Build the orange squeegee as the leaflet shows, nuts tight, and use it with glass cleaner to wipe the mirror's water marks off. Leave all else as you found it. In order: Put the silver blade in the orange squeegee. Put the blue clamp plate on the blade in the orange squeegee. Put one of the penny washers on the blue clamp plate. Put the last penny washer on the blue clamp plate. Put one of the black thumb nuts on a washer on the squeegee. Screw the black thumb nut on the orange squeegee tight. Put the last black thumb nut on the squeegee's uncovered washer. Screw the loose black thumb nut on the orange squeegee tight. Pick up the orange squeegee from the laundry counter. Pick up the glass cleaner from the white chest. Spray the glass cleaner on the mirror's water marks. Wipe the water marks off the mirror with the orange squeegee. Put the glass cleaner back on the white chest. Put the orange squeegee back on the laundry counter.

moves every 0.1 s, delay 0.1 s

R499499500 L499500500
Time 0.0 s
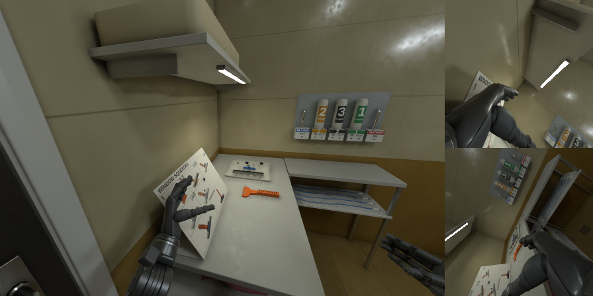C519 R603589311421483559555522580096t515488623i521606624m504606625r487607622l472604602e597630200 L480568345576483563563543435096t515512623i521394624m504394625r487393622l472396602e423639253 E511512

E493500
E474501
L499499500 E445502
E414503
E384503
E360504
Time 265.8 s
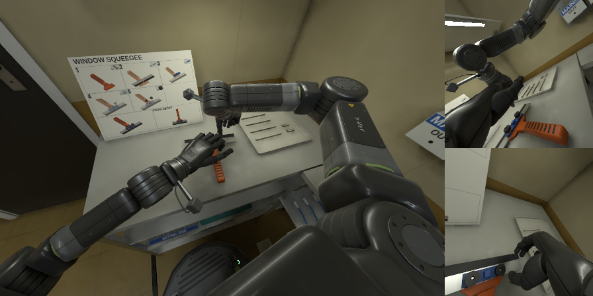C551 R507601359501600500544500590038t515520625i523573626m506573625r490541566l478539560e574548332 L499599322536580548451560437000t564404579i523419605m505416611r487421607l468429592e406602245 E471544

R495494489500483500500 L475483482499503501500
R494494488500481500500 L467477477499504501500
R495495489500480500500 L463475474499504501500
R496497491500480501500 L460474473499505501500
R497498493500480501500 L460475472499505501500
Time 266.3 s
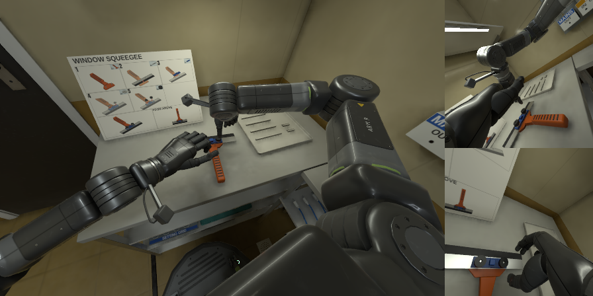C551 R505598354501600500513500599050t515515625i523579626m506580626r490541566l478539560e581546329 L484590312538581545447559439000t564405580i523420605m505416611r487422606l468431591e387587235 E471544

R498498494500480500500 L460474472499505501500
R498498495500480500500 L461477473499506501500
R498498495500481500500e516498492 L464482475498509502500
R498499496500482500500 L466486478497511502500e483467463
R498499497500482501500 L468488480497513503500e492489471
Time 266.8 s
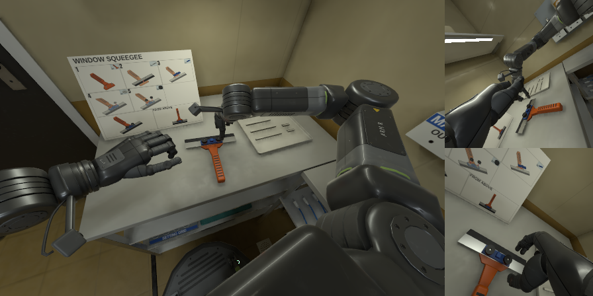C551 R504598352501600500481500598050t515515625i523579626m506580626r490541566l478539560e588546326 L466580300540583539439556444000t564405580i523420605m505416611r487422606l468431591e373569218 E471544

R499500496500482500500 L468490481497516503500e497503478
R499498496500482500500 L469491480497518503500
R499499496500481500500 L469492479497518504500
R499499496500480501500 L472494481497516504500
R499499496500480501500 L477495484497513503500
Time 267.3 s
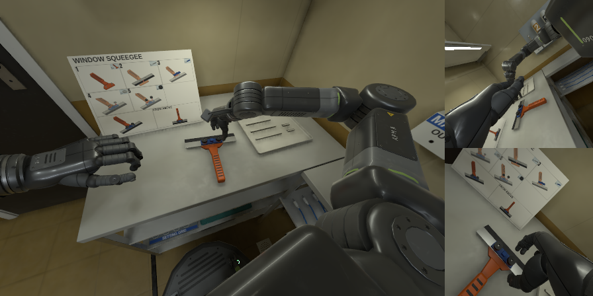C551 R503598350501600500447500585050t515515625i523579626m506580626r490541566l478539560e596547322 L448574288544587522422549462000t564405580i523420605m505416611r487422606l468431591e371566206 E471544

R499499497500480500500 L486498491498508501500
R499499497500481500500
R499499496500480500500 L500500499
R499499496500480500500e506497496
R499499496500480500500
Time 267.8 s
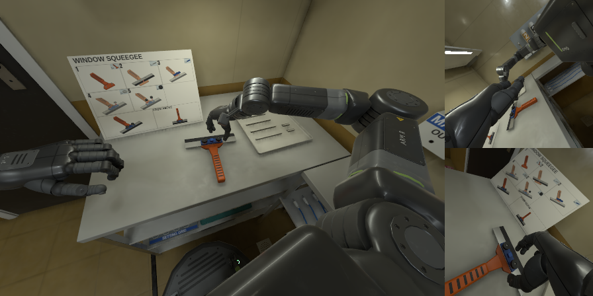C551 R502598349500600500420500561050t515515625i523579626m506580626r490541566l478539560e599547319 L443573285544588516418547469000t564405580i523420605m505416611r487422606l468431591e371566205 E471544

R499498497500480500500
R499499496500480500500
R499499496500480500500
R498500496500480500500
R498500496500480500500
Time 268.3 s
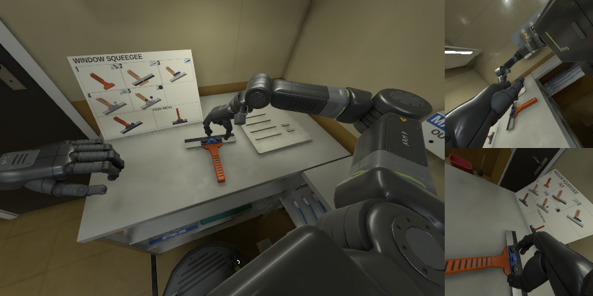C551 R501598347500600500404500529050t515515625i523579626m506580626r490541566l478539560e599547319 L443574285544588516418547469000t564405580i523420605m505416611r487422606l468431591e371566205 E471544

R499501496500480500500
R499502495500481500500
R497505492500481500500
R495508489500481500500
R493513487500482500500 L500499499
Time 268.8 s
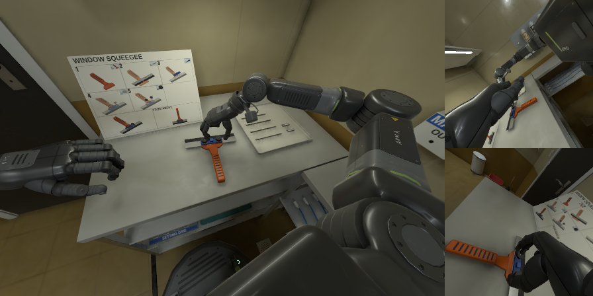C551 R500600345500600500400500494050t515515625i523579626m506580626r490541566l478539560e595549322 L443574285544588516418547469000t564405580i523420605m505416611r487422606l468431591e371566205 E471544

R494515487500484500500e491503506
R496510491500490500500
R499502496
hold
hold
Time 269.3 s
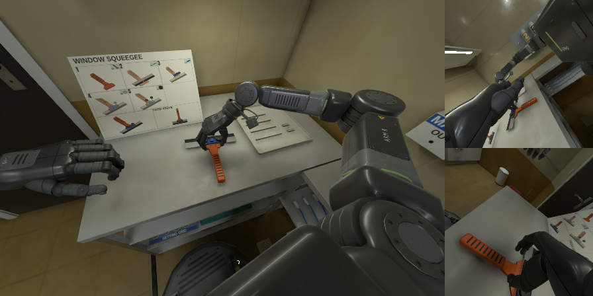C551 R498605341500600500403500476050t515515625i523579626m506580626r490541566l478539560e593550324 L443574285544588516418547469000t564405580i523420605m505416611r487422606l468431591e371567205 E471544

hold
hold
R501499500
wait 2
R500501500
R502508500
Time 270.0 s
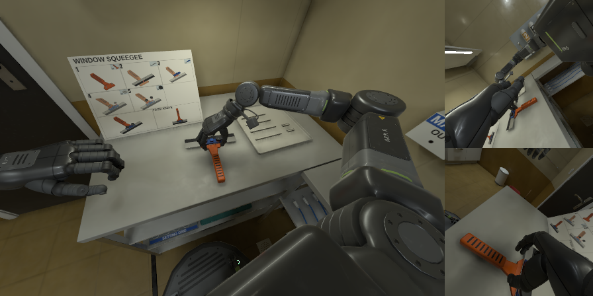C551 R498605341500600500403500476050t515515625i523579626m506580626r490541566l478539560e593550323 L443574285544588516418547469000t564405580i523420605m505416611r487422606l468431591e371567205 E471544

R503516501
R503518500500501500500
R501516500
R501515499
R500514499
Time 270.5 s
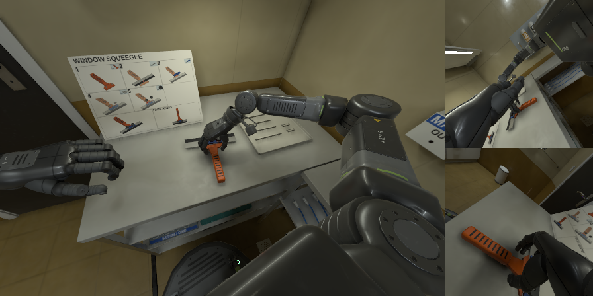C551 R499613342500600500403500477050t515515625i523579626m506580626r490541566l478539560e593553323 L443574285544588516418547469000t564405580i523420605m505416611r487422606l468431591e371567205 E471544

R500509499
hold
hold
Rt500505500i500497500m500497500
Rt500510500i500491500m500492500
Rt500514500i500488500m500488500
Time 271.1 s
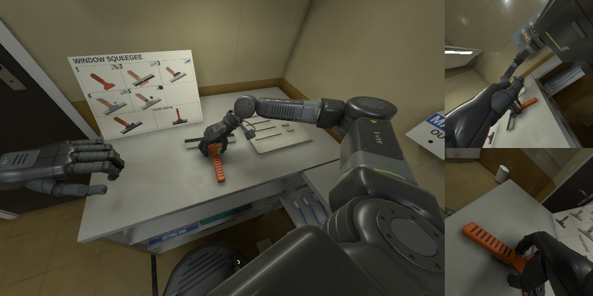C551 R499616342500600500403500477049t515515625i523579626m506579625r490541566l478539560e593555324 L443574285544588516418547469000t564405580i523420605m505416611r487422606l468431591e371567205 E471544

Rt500512500i500487500m500488500
Rt500507498i500495499m500496499
Rt502523492i499490497m500490496r500500498l501500498
Rt504538482i498484493m499483491r500500497
Rt503533486i498485495m499484493l501500497
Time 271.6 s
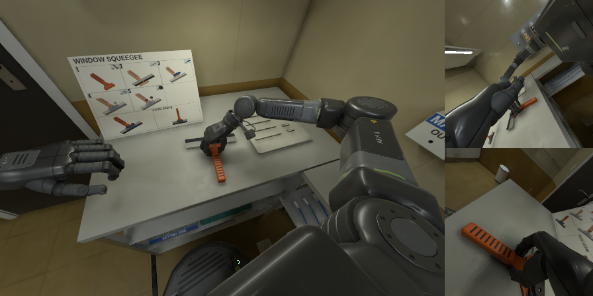C551 R499617342500600500403500477025t516528624i524566625m507569625r490541565l479539559e593555323 L443574285544588516418547469000t564405580i523420605m505416611r487422606l468431591e371567205 E471544

Rt503530488i498485495m499483493r500500497
Rm499483494r500500497l501500497
hold
Rr500500497l500500498
Rt502529488l500500498
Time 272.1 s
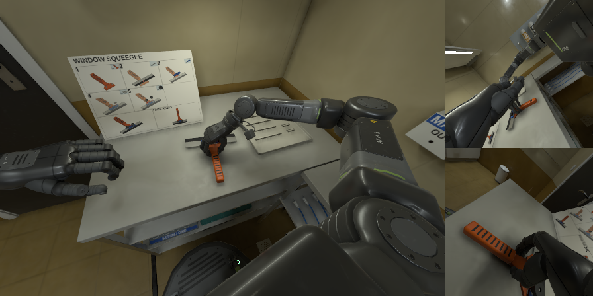C551 R499617342500600500403500477024t516529624i523566625m506569625r490540561l479539555e593555323 L443574285544588516418547469000t564405580i523420605m505416611r487422606l468431591e371567205 E471544

R501498499 L502499500
R501490499r500501498l500501498 L509499502
R500482499502500501500 L517499505
R496478497t502531487i498484495m500482493r500501498 L525498508
R493478495502500500500t502529488i498485495m500483493r500501498l500501499 L528499510501501501500e503499525
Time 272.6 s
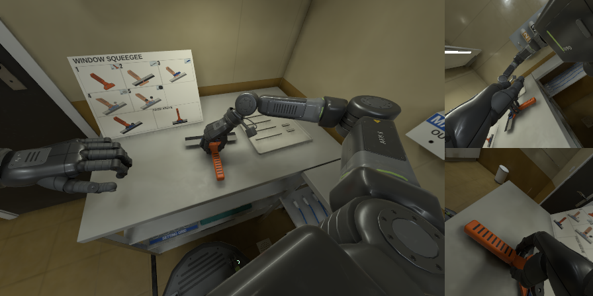C551 R498611341499600502403500477024t516529624i523566625m506569625r490541557l479540552e594553323 L449574287544588516418547469000t564405580i523420605m505416611r487422606l468431591e372567211 E471544

R486480492502498500500t503533485i498483494m500481492 L525499509
R480481489501497500500t504537482i498481493m499479490r499501499l500501499e485491509 L519499506
R476483485500497500500t504541479i498478492m499477489r499502499e483491510 L510499502
R474484485500497500500l500501500e480492511
R474486484500497500500r500501500 L500499499
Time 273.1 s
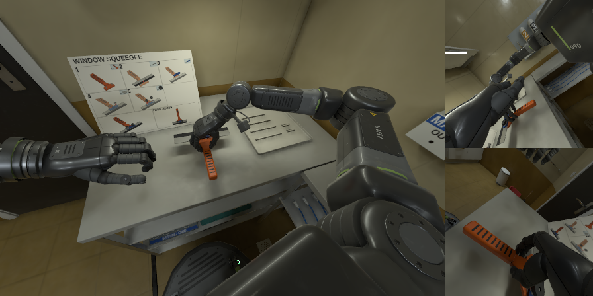C551 R489603336499600503404500473023t515529624i525565625m507569625r490543556l478541551e588550326 L457574290544588516417547470000t564405580i523420605m505416611r487422606l468431591e373567218 E471544

R474485485500497500500t505541479i496480492
R474485485500497501500t506540480i496481493m498477490
R474485485500497501500t506539481i496482493m498478490
R474485485t505538482i497482494
R474485485501498500500t505537483i497483494m497479491
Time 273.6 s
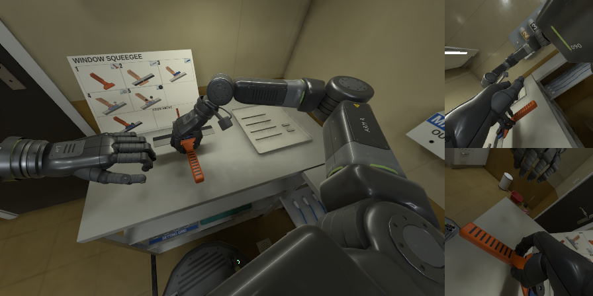C551 R474596328499600502405500468023t514529624i524565625m508569625r490543556l478542551e574546332 L458573290544588517417547470000t564405580i523420605m505416611r487422606l468431591e373567218 E471544

R476487486501497500500e476489506
R479488487t505536484
R487491492500498501500m499480491
Rm500480491
R501498499500500500500 L501499499
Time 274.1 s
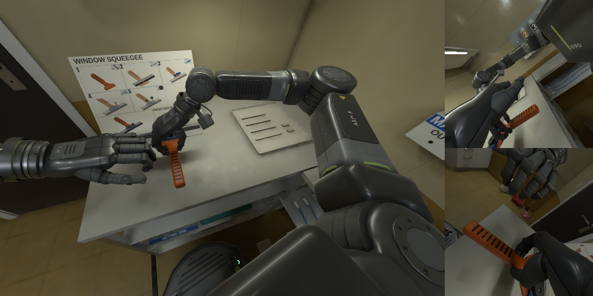C551 R466592324498600503407500464023t515529624i524565625m506569625r490543556l478542551e566543334 L457574290544588517417547470000t564405580i523420605m505416611r487422606l468431591e373567218 E471544

hold
R501499499
hold
hold
L514503503501501499500
L528508508503503499500
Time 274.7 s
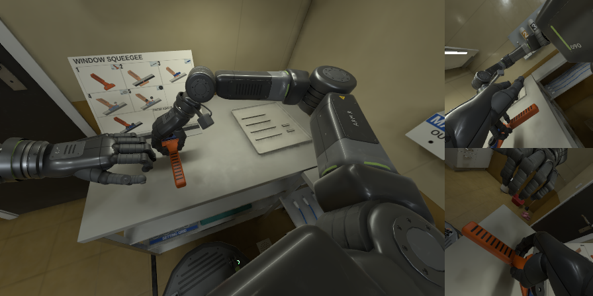C551 R466592324499600503406500465023t515529624i524565625m507569625r490543556l478542551e566543334 L459574291544588517417547470000t564405580i523420605m505416611r487422606l468431591e373567219 E471544

L538512511504505499500
L540513512504505498500
L540516511504505498500e515513530
L535519510504504498500e515513525
L525524508504502499500
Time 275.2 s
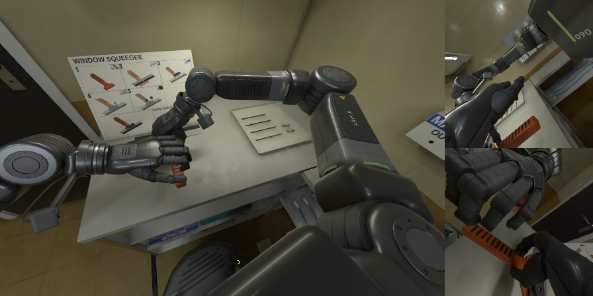C551 R466592324499600503406500465023t515529624i524565625m507569625r490543556l478542551e566543334 L477581296548586518416551480000t564405580i523420605m505416611r487422606l468431591e379573232 E471544

L516528505
L508527503
L504524502500500500500
L502520501
L501519500
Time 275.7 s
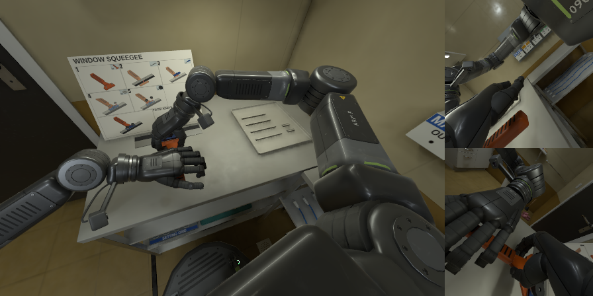C551 R466592324499600503406500465023t515529624i524565625m507569625r490543556l478542551e566543334 L483595299549585519416552482000t564405580i523420605m505416611r487422606l468431591e384581236 E471544

L500515500
L499513500
L499512500
L498511500
L495507498e498501496
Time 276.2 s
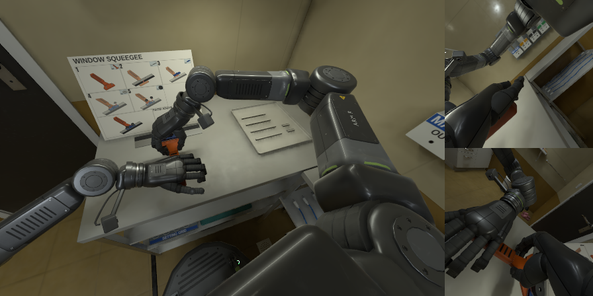C551 R466592324499600503406500465023t515529624i524565625m507569625r490543556l478542551e566543334 L483603300549585519416552482000t564405580i523420605m505416611r487422606l468431591e386586234 E471544

L492504497t499499500
L490502497
L490501496
Lt501500500
hold
